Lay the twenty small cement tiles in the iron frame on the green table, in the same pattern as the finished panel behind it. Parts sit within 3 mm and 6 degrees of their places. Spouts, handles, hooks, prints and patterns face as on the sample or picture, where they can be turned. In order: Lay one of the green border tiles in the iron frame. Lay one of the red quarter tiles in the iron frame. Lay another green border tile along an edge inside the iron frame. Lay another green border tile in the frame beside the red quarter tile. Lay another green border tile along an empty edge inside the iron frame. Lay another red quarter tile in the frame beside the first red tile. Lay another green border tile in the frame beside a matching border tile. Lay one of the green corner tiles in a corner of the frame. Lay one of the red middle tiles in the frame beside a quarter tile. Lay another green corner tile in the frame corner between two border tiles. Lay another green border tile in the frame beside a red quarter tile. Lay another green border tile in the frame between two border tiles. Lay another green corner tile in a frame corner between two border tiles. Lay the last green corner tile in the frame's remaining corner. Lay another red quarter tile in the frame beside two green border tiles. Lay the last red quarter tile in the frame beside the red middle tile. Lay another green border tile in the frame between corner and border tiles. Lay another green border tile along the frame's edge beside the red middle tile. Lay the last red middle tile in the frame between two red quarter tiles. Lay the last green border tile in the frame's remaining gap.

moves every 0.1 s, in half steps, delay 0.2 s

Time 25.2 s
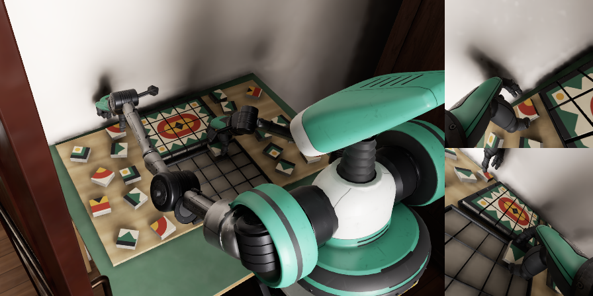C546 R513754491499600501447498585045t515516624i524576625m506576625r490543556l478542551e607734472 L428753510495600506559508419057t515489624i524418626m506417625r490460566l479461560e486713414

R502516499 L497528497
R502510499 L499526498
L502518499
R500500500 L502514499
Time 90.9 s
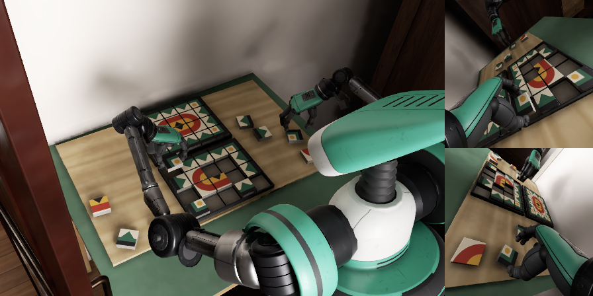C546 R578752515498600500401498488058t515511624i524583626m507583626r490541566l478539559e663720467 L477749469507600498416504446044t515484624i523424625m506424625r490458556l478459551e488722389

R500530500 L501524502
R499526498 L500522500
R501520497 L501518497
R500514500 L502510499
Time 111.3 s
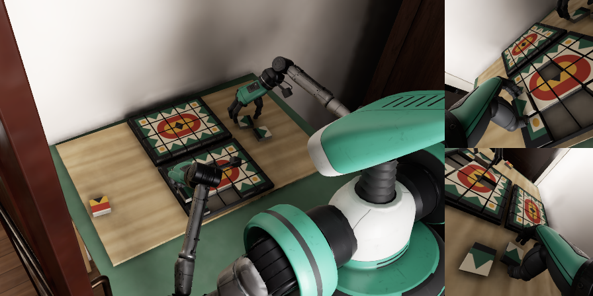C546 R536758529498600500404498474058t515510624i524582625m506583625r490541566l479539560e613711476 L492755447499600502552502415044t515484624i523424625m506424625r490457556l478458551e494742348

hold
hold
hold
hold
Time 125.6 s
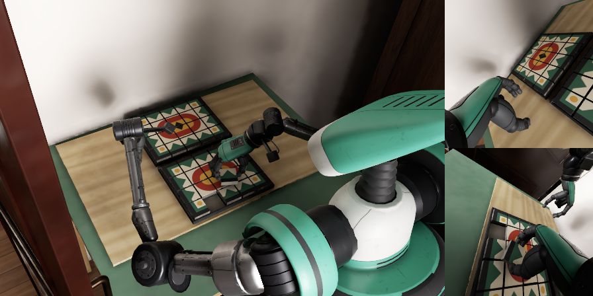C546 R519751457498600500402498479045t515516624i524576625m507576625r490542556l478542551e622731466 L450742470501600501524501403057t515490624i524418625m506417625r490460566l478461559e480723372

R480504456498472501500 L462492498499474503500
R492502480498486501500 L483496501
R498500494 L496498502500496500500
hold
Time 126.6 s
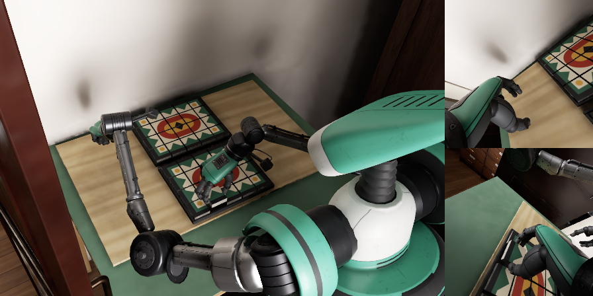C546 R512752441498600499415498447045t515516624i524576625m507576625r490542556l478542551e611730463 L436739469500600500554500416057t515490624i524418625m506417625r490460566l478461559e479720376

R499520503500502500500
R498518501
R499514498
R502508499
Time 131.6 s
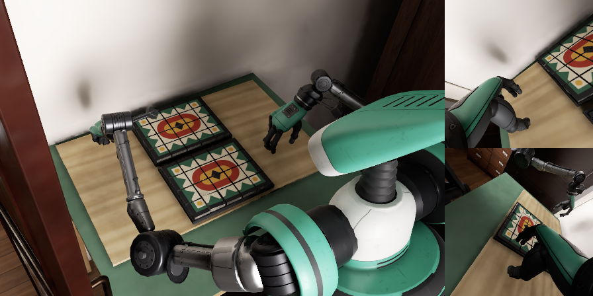C546 R558737478501600500414501449058t515510624i524583626m506583625r490540566l478539559e651721471 L436739469500600500554500416057t515490624i524418625m506417625r490460566l478461559e479720376

R425516440503500497500
R426516442503500497500
R426516442501500497500
R426518442501498497500
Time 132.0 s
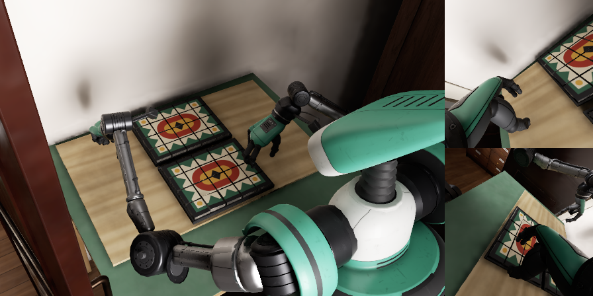C546 R543741466504600502414505449058t515510624i524583626m506583625r490540566l478539559e638724472 L436739469500600500554500416057t515490624i524418625m506417625r490460566l478461559e479720376

R426518442503498497500
R426518442
R428516441502500499500
R431516444503500497500
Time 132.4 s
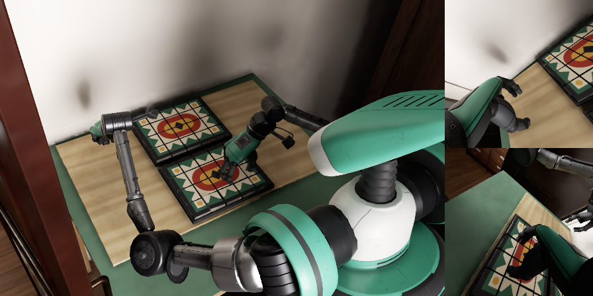C546 R526745454507600504415508448058t515510624i524583626m506583625r490540566l478539559e622726470 L436739469500600500554500416057t515490624i524418625m506417625r490460566l478461559e479720376

R442512455
R458510466
R477504481
R492500492500500500500
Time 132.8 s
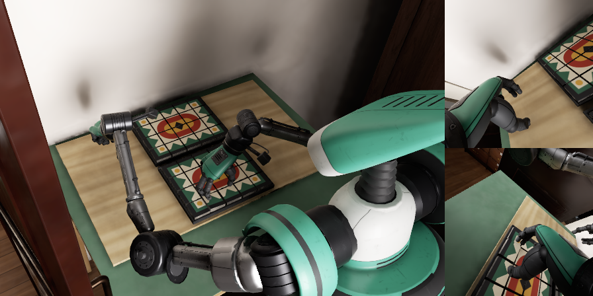C546 R514748444510599505415511448058t515510624i524583626m506583625r490540566l478539559e607725465 L436739469500600500554500416057t515490624i524418625m506417625r490460566l478461559e479720376

hold
hold
hold
hold
hold
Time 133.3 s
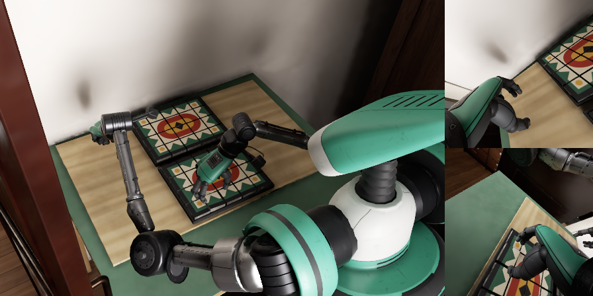C546 R511749441510599506415511448058t515510624i524583626m506583625r490540566l478539559e603725464 L436739469500600500554500416057t515490624i524418625m506417625r490460566l478461559e479720376

R500514500
R502526499499500498500
R502526499
R500520500
R500516500
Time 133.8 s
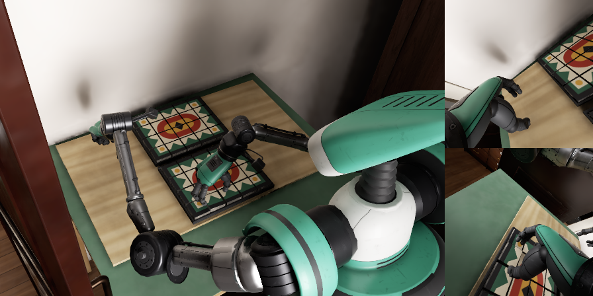C546 R511752441510599505415511448058t515510624i524583626m506583625r490540566l478539559e604726464 L436739469500600500554500416057t515490624i524418625m506417625r490460566l478461559e479720376

R502510499
R505502502
R509498505
R511498506
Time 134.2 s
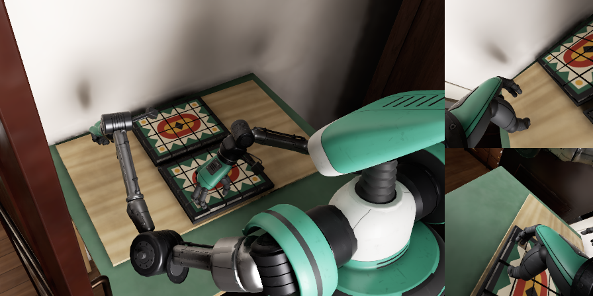C546 R511756441510599505415512448058t515510624i524583626m506583625r490540566l478539559e605727463 L436739469500600500554500416057t515490624i524418625m506417625r490460566l478461559e479720376

R511500506
R511500506
R511498506
R508492503
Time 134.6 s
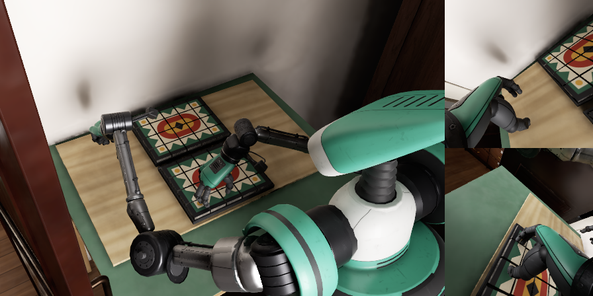C546 R513755442510599505415511448058t515510624i524583626m506583625r490540566l478539559e607728464 L436739469500600500554500416057t515490624i524418625m506417625r490460566l478461559e479720376

R503482501
R500470500
R500464500
R500476500
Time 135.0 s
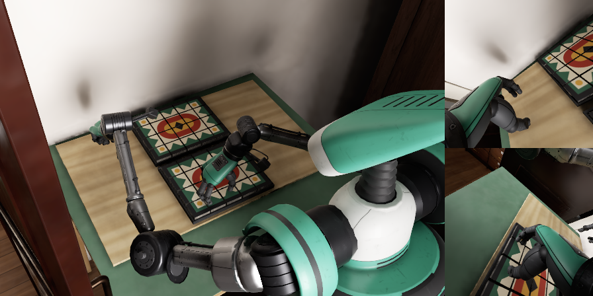C546 R515753443510599505415511448058t515510624i524583626m506583625r490540566l478539559e608727464 L436739469500600500554500416057t515490624i524418625m506417625r490460566l478461559e479720376

hold
hold
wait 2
R505498502
R512496508
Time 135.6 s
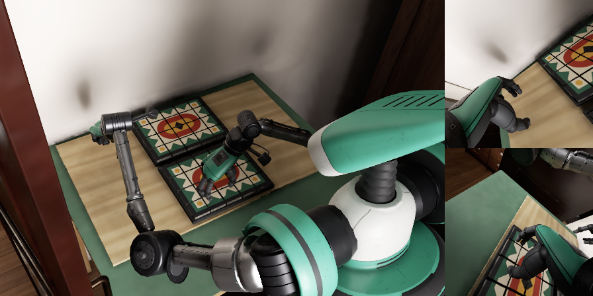C546 R515749443510599505415511448058t515510624i524583626m506583625r490540566l478539559e607725465 L436739469500600500554500416057t515490624i524418625m506417625r490460566l478461559e479720376

R529492523499500503500
R546488537
R560484546497500503500
R567482552498500505500
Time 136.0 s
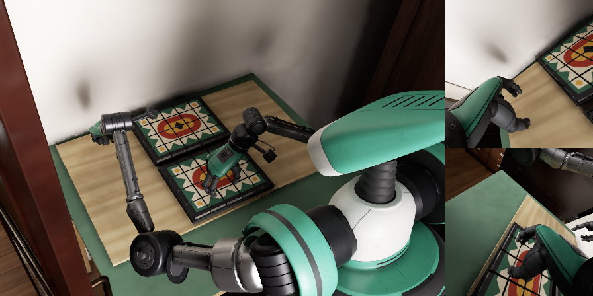C546 R519748447509599505415510448058t515510624i524583626m506583625r490540566l478539559e610726466 L436739469500600500554500416057t515490624i524418625m506417625r490460566l478461559e479720376

R571482555e571492520
R568482554499500503500e570488516
R568480554497500503500
R571480555497500503500
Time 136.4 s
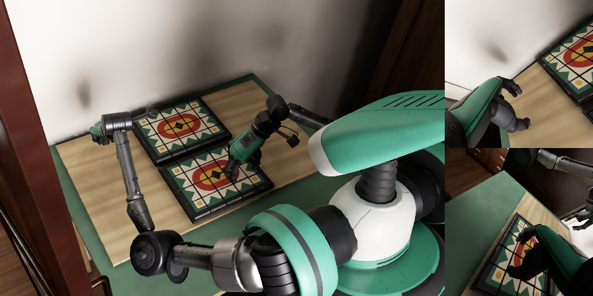C546 R533744458506600504415507448058t515510624i524583626m506583625r490540566l478539559e625726470 L436739469500600500554500416057t515490624i524418625m506417625r490460566l478461559e479720376

R571482555
R568482554499498503500
R568482554497498503500
R565482551497500503500
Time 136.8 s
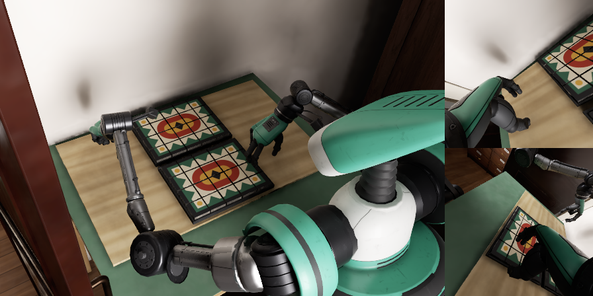C546 R546740469503600502415504448058t515510624i524583626m506583625r490540566l478539559e640723472 L436739469500600500554500416057t515490624i524418625m506417625r490460566l478461559e479720376

R554486542
R539490531498500501500
R522494517
R508498508
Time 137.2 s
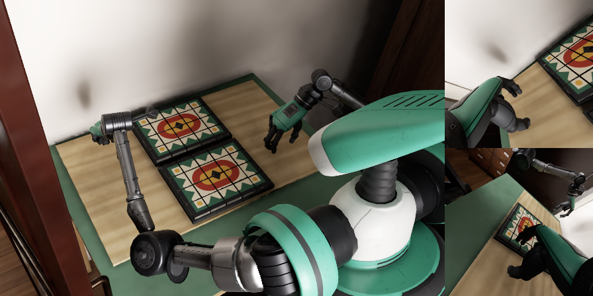C546 R561737480500600500415500447058t515510624i524583626m506583625r490540566l478539559e652720471 L436739469500600500554500416057t515490624i524418625m506417625r490460566l478461559e479720376

R501500502
hold
hold
hold
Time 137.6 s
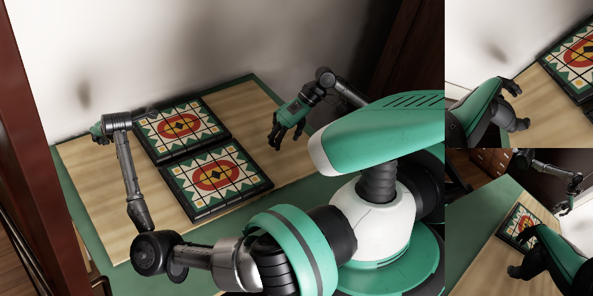C546 R563736482500600500415500447058t515510624i524583626m506583625r490540566l478539559e654719471 L436739469500600500554500416057t515490624i524418625m506417625r490460566l478461559e479720376

hold
hold
hold
hold
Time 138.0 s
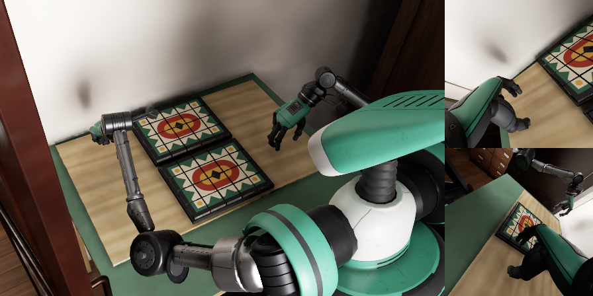C546 R563736482500600500415500447058t515510624i524583626m506583625r490540566l478539559e654719471 L436739469500600500554500416057t515490624i524418625m506417625r490460566l478461559e479720376

hold
hold
hold
hold
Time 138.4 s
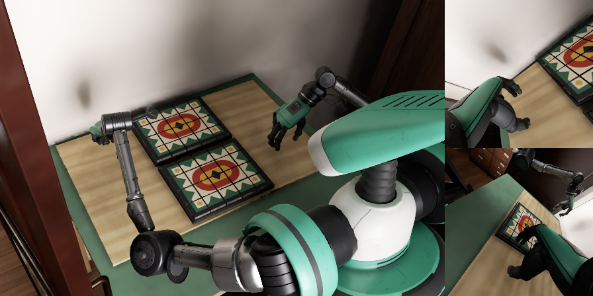C546 R563736482500600500415500447058t515510624i524583626m506583625r490540566l478539559e654719471 L436739469500600500554500416057t515490624i524418625m506417625r490460566l478461559e479720376

done
